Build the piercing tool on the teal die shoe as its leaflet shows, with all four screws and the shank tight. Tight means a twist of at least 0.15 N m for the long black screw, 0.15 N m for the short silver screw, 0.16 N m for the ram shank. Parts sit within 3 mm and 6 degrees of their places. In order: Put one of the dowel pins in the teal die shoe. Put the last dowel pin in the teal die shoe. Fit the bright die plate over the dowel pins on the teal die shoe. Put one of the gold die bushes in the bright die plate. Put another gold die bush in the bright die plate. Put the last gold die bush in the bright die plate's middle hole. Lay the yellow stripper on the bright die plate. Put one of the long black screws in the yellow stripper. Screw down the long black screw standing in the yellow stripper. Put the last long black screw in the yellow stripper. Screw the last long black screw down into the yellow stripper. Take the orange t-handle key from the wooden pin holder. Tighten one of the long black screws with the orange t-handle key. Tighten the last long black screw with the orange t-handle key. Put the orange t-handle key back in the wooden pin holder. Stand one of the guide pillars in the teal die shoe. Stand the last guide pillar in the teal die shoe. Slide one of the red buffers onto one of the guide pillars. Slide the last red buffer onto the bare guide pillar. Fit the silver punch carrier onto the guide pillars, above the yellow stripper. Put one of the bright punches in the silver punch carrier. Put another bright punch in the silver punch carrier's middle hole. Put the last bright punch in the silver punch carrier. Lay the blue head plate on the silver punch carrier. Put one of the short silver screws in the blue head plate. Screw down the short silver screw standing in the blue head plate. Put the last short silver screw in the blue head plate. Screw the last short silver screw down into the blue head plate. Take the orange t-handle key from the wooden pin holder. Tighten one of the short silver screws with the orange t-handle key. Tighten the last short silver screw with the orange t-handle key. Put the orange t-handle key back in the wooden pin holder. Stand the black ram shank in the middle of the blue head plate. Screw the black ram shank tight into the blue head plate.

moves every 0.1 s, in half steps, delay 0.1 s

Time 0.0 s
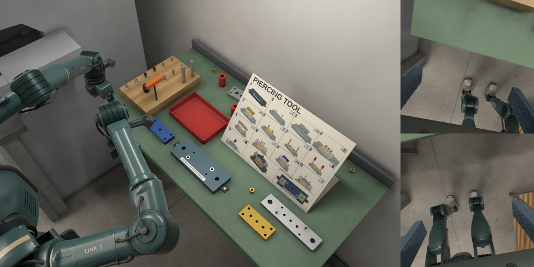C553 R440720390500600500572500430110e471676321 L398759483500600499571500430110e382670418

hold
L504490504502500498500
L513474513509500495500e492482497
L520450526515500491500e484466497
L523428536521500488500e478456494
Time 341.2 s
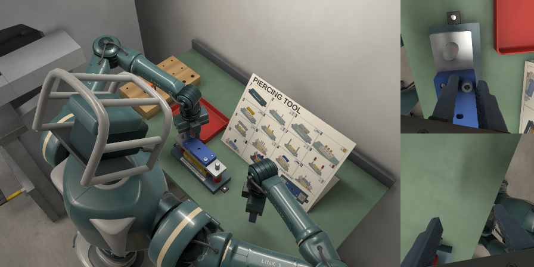C553 R533754371501600500470500405066e561693301 L484759442501600501581498559023e419687475

L500500500498394500500e502490498
L500500500498394500500
L500500500500394500500
L500500500500394500500
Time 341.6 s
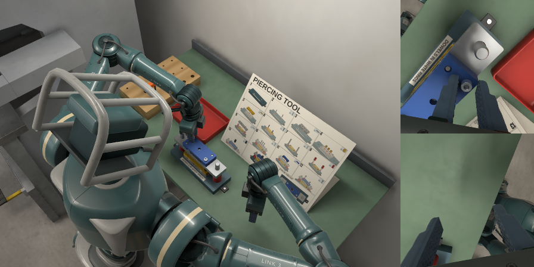C553 R533754371501600500470500405066e561693301 L484760442501600501511499599023e419686475

L500500500500392498500e500490498
L500500500498392498500
L500500500498394498500
L500500502500394500500e504488496
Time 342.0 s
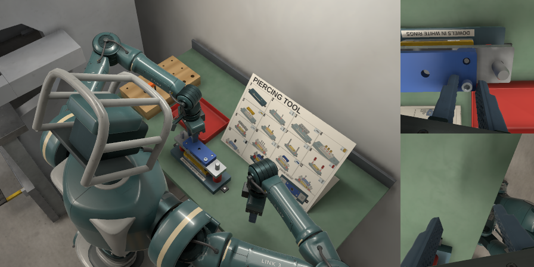C553 R533754371501600500470500405066e561693301 L484760442501600501435500576023e419685474

L500500500500392500500
L500500498498392498500
L500500500498394498500
L500500502498394500500e502488496
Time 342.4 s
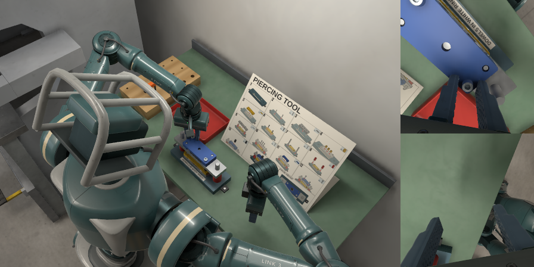C553 R533754371501600500470500405066e561693301 L484760442501600501400501504023e420683474

L500500500498394500500
L500500500500400500500
L500500498500438500500
L500500500
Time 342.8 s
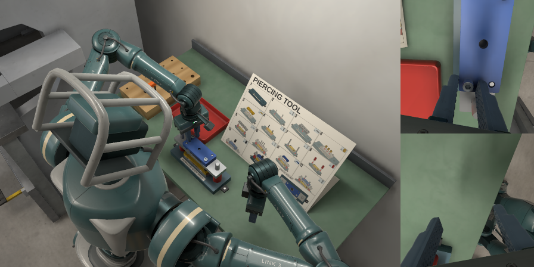C553 R533754371501600500470500405066e561693301 L484760442500600501424501435023e420681473

L500500500500498500500
L500500500500500500477
hold
hold
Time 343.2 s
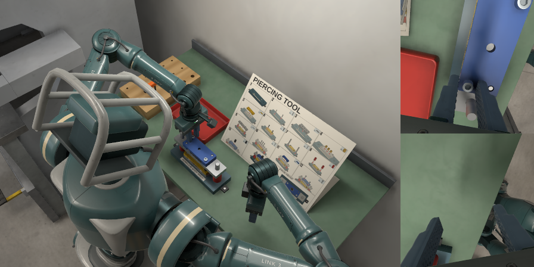C553 R533754371501600500470500405066e561693301 L484760442501600501427501432018e420680473

hold
hold
hold
L500500500500546500500
L500500500500592500500
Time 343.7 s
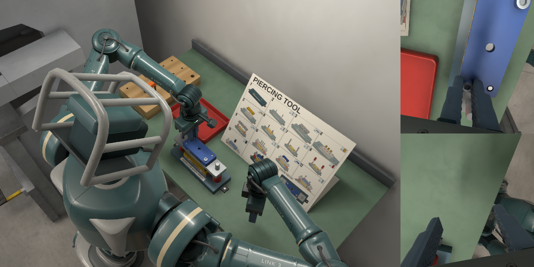C553 R533754371501600500470500405066e561693301 L484760442501600501423501436012e420681473

L500500500502606500500e498506502
L500500500502606500500
L500500500502606502500
L500500500502606502500
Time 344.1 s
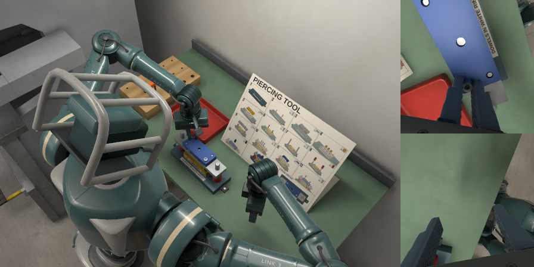C553 R533754371501600500470500405066e561693301 L484760442501600501400501501012e420683474

L500500500502606502500e500504502
L500500500500608500500
L500500500500608500500
L500500500502606502500
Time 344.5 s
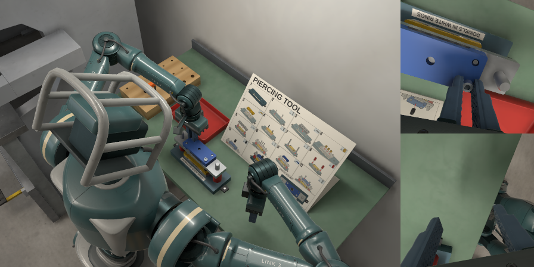C553 R533754371501600500470500405066e561693301 L484760442501600501440500580012e419685475

L500500500502606502500e498502502
L500500500502608500500
L500500500502608500500
L500498500502606502500
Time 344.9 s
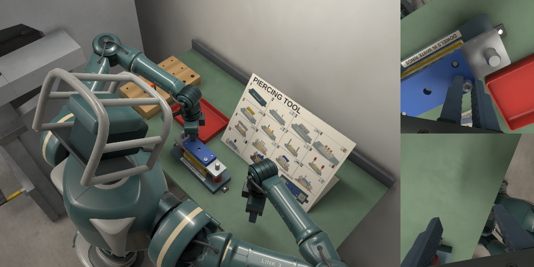C553 R533754371501600500470500405066e561693301 L484760442501600501518499598012e419687475

L500498500502606502500e500500500
L500498500500606500500
L500498500500608500500
L500498500502608502500
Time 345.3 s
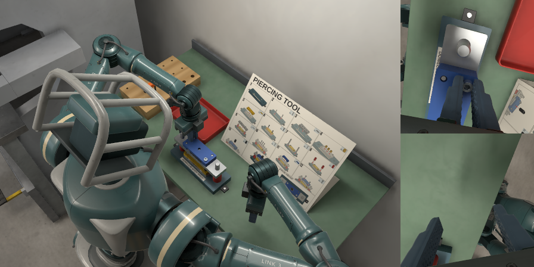C553 R533754371501600500470500405066e561693301 L484760442501600501584498554012e418688475

L500498500502606502500e502500500
L500498500502606500500
L500498500500608500500
L500498500500608502500
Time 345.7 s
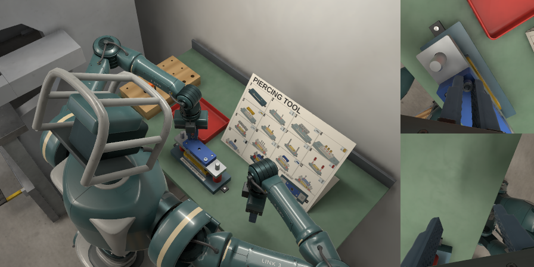C553 R533754371501600500470500405066e561693301 L484760442501600501597499475012e418689476

L500498500502606502500e504500498
L500498500502606500500
L502498500502606500500
L500498500502608500500
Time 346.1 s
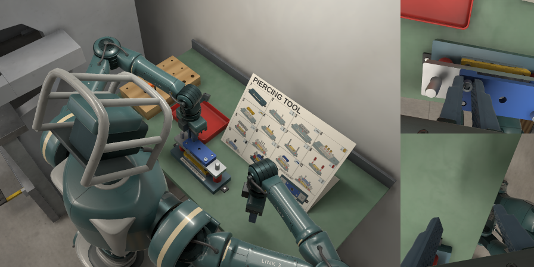C553 R533754371501600500470500405066e561693301 L484760442501600500548500412012e418691476

L500498500502608500500e500500500
L500498500500600502500
L500500500500562502500
hold
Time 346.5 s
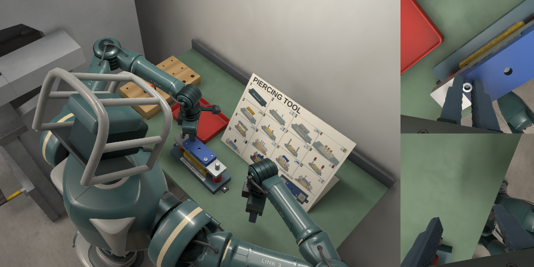C553 R533754371501600500470500405066e561693301 L484760442501600500475500403012e418691476

hold
hold
L498500500500502500511
hold
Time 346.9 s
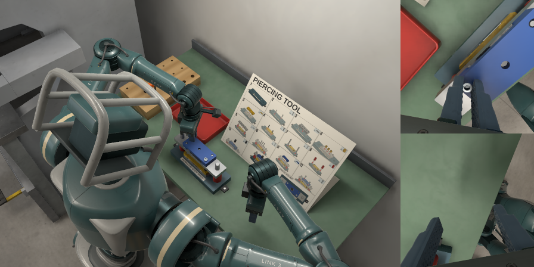C553 R533754371501600500470500405066e561693301 L484760442501600500471500404014e418691476

hold
hold
L500500500500474500500
L500498500500430500500
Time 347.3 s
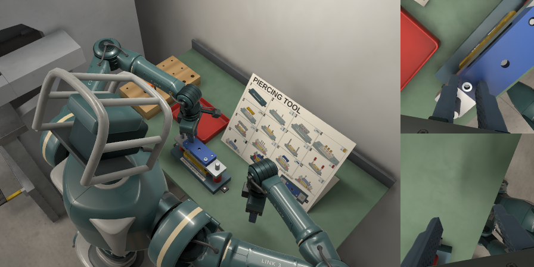C553 R533754371501600500470500405066e561693301 L484760442501600500479500402023e418691476

L500496500500404500500e498490500
L502494500500396498500
L502496500500394498500
L500496500498392498500e500490498
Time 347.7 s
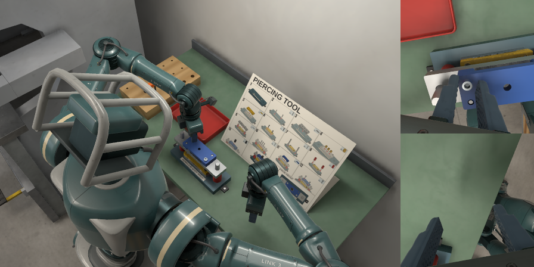C553 R533754371501600500470500405066e561693301 L484759442501600501553500415023e418690476

L498490504498414500500
L493478509498454500500
L486472521500476500500
L474474538500474500500
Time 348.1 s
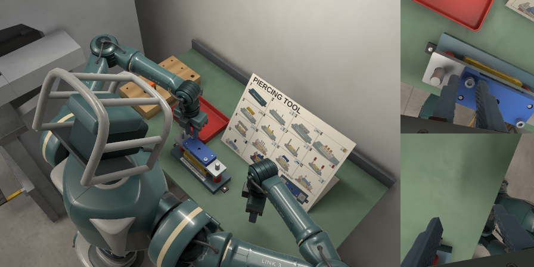C553 R533754371501600500470500405066e561693301 L483755445501600501584500446023e415687476

L467480549500468500540
L465482553500466500540
L465484555500464500540
L465486557500464500540
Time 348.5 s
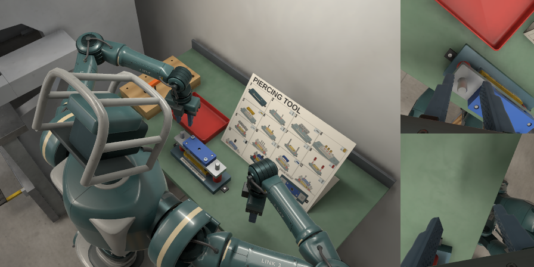C553 R533754371501600500470500405066e561693301 L475750456501600501595499470043e403686477

L465488557500464500540
L465488555500464502540e456494496
L465488555500464502540
L465488555500464500533
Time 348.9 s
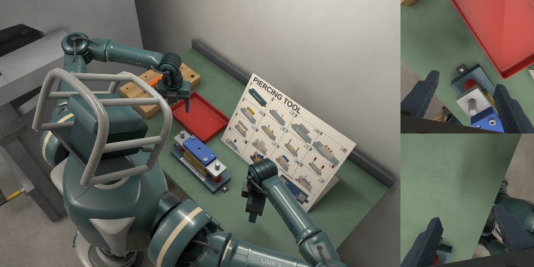C553 R533754371501600500470500405066e561693300 L468748467500600501600500494074e395686477

L465490557500464500500
L465492557500464500500
L465492555500464500500
L463492555500464500500
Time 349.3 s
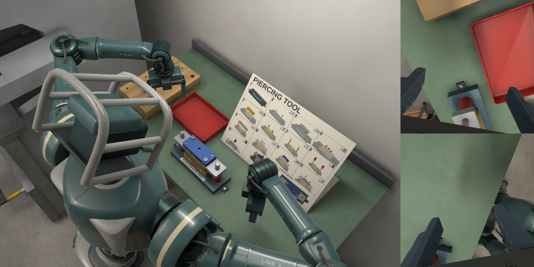C553 R533754371501600500470500405066e561693300 L459746481501600500597499526103e384687475

L465492555500464500500
L465494557502464500500
L465496557502464500500e480498494
L465498555500464500500e482498494
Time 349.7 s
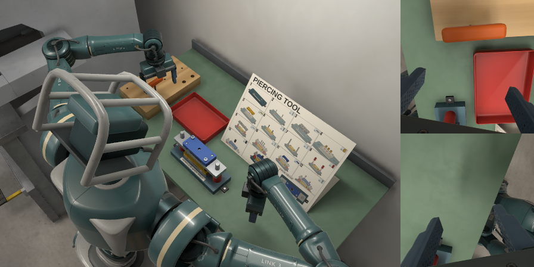C553 R533754371501600500470500405066e561693300 L451744494501600501586499552103e378688474

L467504551500466500500e488504497
L470512545500470502500e490506497
L479520532500480500500
L491528513500490500500
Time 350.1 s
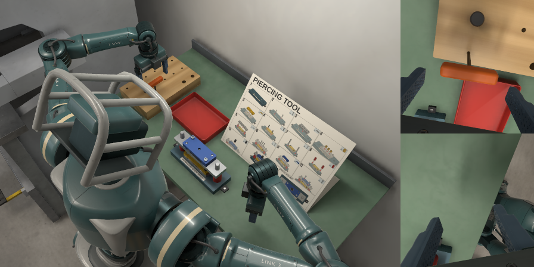C553 R533754371501600500470500405066e561694301 L445747503500600500572500569103e376689473

L498536502
L502536500
L500526500
L500512500
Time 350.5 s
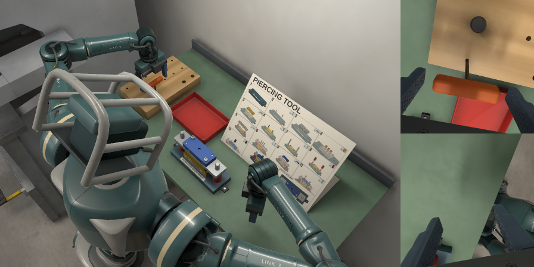C553 R533754371501600500470500405066e561693300 L444754504500600500571500570103e376692473

hold
hold
L502500498
L504500496502500500460
L504500498502500500460
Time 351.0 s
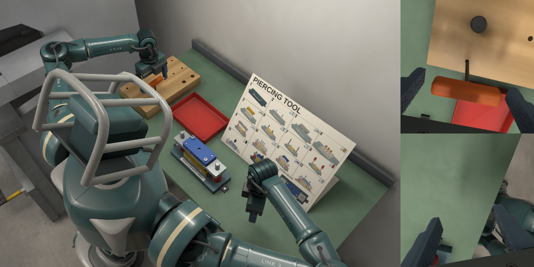C553 R533754371501600500470500405066e561693301 L445754503500600501571500570101e376692474

L502498500500500500460
L500500500500500500460
L500500500500500500460
L500500500500500500490
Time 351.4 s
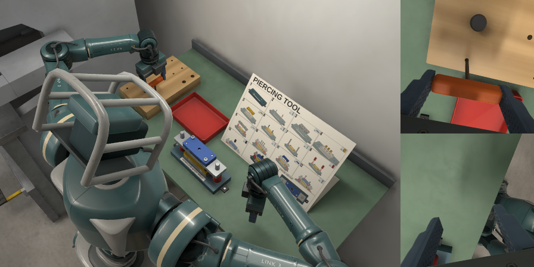C553 R533754371501600500470500405066e561693301 L445754503500600501571499570079e377692474

L500498500500500500490
L500480500500500500490
L500460500
L498446500
L500438498
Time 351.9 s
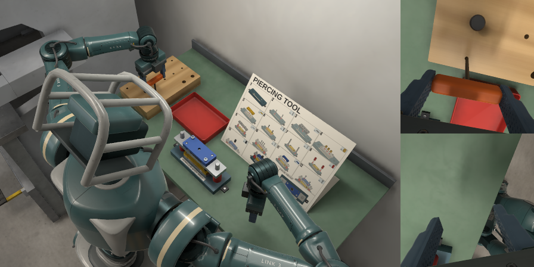C553 R533754371501600500470500405066e561693301 L445748503500600501571499570079e376690473

L505436492
L512440479500498500500
L528444452500496500500e514472499
L543452430498496500500e522468500
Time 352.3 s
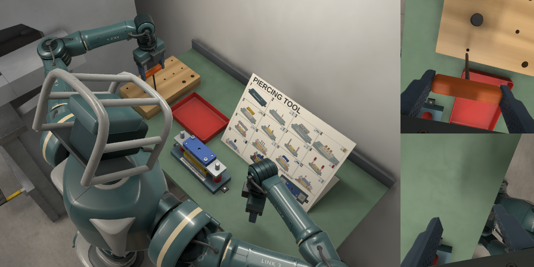C553 R533754371501600500470500405066e561693301 L447735500500600501570499571079e378685473

L552460416498496500500e526470500
L552468412498496500500
L552472412500496500500
L554474411500496498500
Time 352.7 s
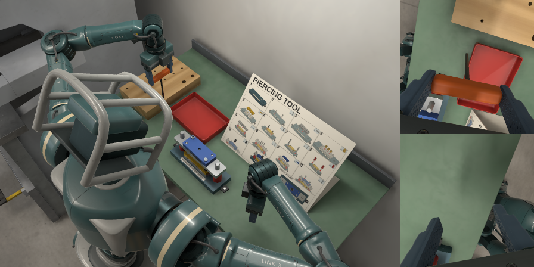C553 R533754371501600500470500405066e561693301 L458726481500600501568499573079e385679473

L554476411498494498500
L552480410498494500500e557466495
L555482409498496500500e561462492
L555482409498496500500
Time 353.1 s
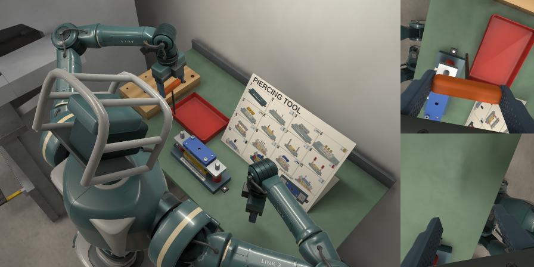C553 R533754371501600500470500405066e561693301 L470721461501600501565499576079e398671472

L555484409498496498500
L554488411498496498500
L554490411500496498500
L557492409500494498500e577468467
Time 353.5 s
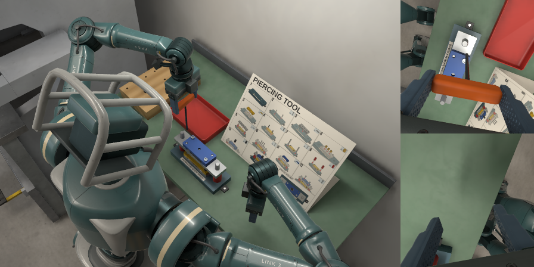C553 R533754371501600500470500405066e561693301 L483718441501600500562499578079e415665468

L554498413e576472463
L548504418498496500500e570482464
L536512439
L523518464498498498500
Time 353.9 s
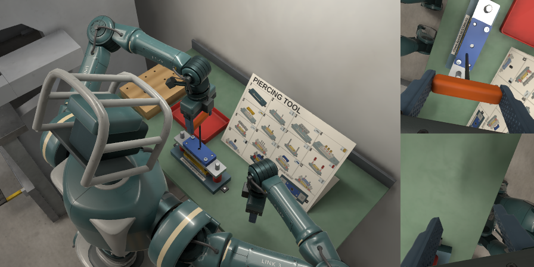C553 R533754371501600500470500405066e561693301 L494718422501600500559499580079e430661460

L511512485
L502504496500500500500
hold
hold
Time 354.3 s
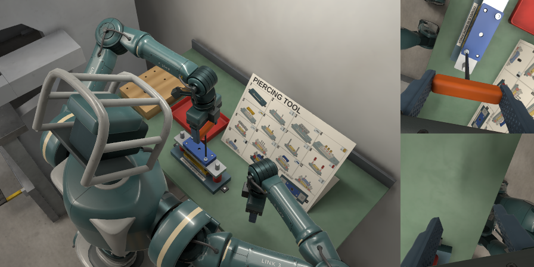C553 R533754371501600500470500405066e561693301 L496720419502600500559499581079e432661460

L498512500
L498524500
L500524500
L500520500
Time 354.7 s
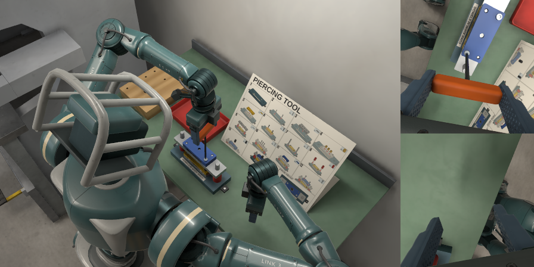C553 R533754371501600500470500405066e561693301 L496723419502600500559499581079e433663460

L498512500502506500500
L500504502502514500500
L500500502500524500500
L500500502500530500500
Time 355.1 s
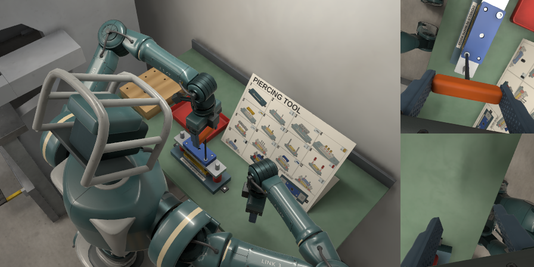C553 R533754371501600500470500405066e561693300 L496726419502600500565499576079e433664461

L500500500502534500500
L500500500502538500500
L500500502500538500500
L500500502500538500500
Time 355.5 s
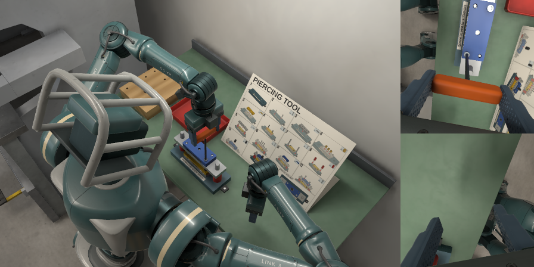C553 R533754371501600500470500405066e561693301 L496726419502600499582499558079e434667462

L500500500502538500500e502504502
L500500500502536498500
L500500500500530498500
L500500502500522500500
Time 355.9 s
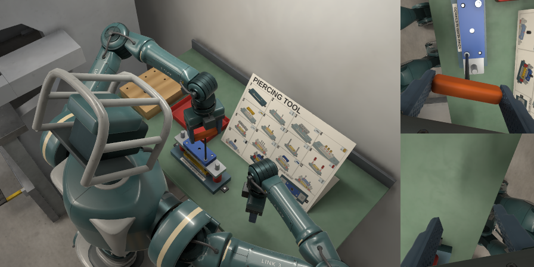C553 R533754371501600500470500405066e561693301 L496726419502600499593499537079e434668463

hold
L500500500502508498500
hold
hold
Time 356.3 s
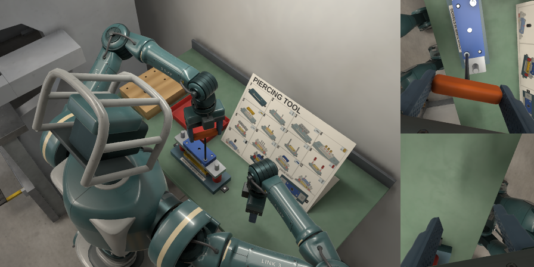C553 R533754371501600500470500405066e561693301 L496725419501600499595499531079e434669463

L502500502500512498500
L502500502500520498500
L502500500502524498500
L500500500502524498500
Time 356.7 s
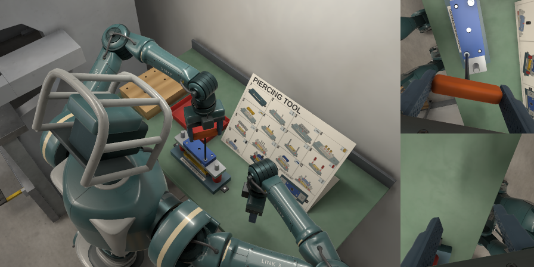C553 R533754371501600500470500405066e561693301 L496725419501600498597500524079e434669463

hold
hold
L500500500500498498500
L502500500500490498500
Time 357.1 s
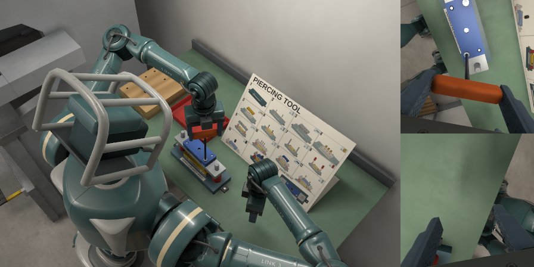C553 R533754371501600500470500405066e561693301 L496725419501600498598499519079e434670464

L502500500500486498500
L502496502500484498500
L502482500500490498500
L500468502500494498500
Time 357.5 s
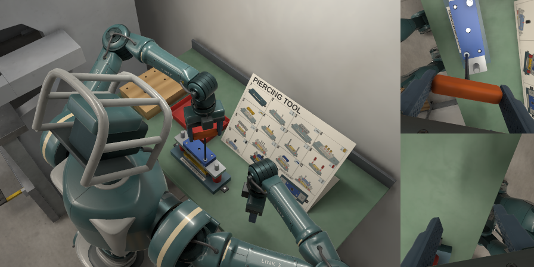C553 R533754371501600500470500405066e561693301 L496725419501600498596499528079e434669463

L495472508502490500500
L493484515500482500500
L490492523500472500500e478488504
L485496529500466500500e471486505
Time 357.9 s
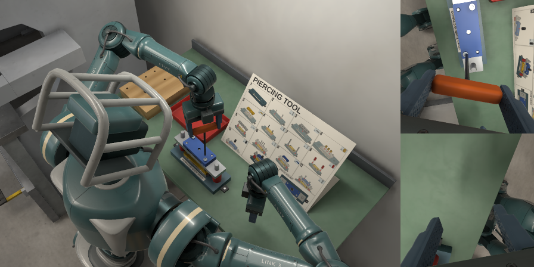C553 R533754371501600500470500405066e561693301 L495720421502600499592498538079e430666463

L483496531500464500500
L485496531500464500500
L487496531500464500500
L485496531500464502500
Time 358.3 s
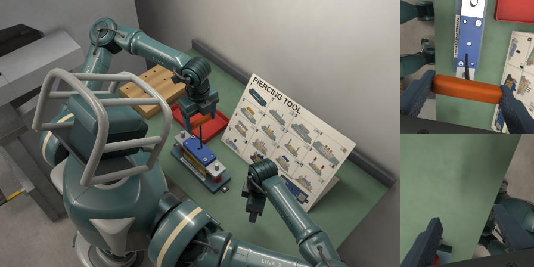C553 R533754371501600500470500405066e561693301 L491719428503600499578498563079e424664465

L485498531500464502500
L485498531500464500500
L485500531502464500500
L485500531502464500500
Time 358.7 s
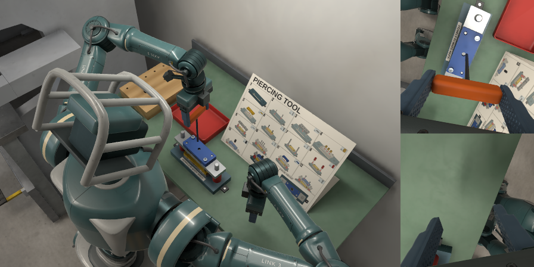C553 R533754371501600500470500405066e561693301 L488719435502600500558499582079e418664467

L485500529500464500500
L485504527500468500500
L490508521500474500500e482496500
L495508514500482500500
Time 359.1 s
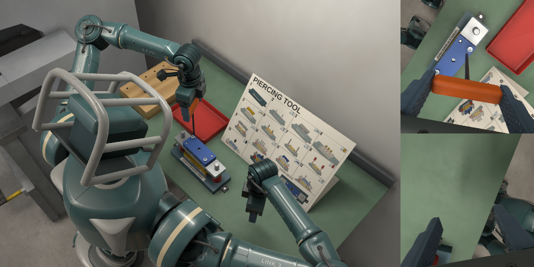C553 R533754371501600500470500405066e561693301 L485719441502600501534499594079e414664467

L497504506
hold
L500500500500500500500
hold
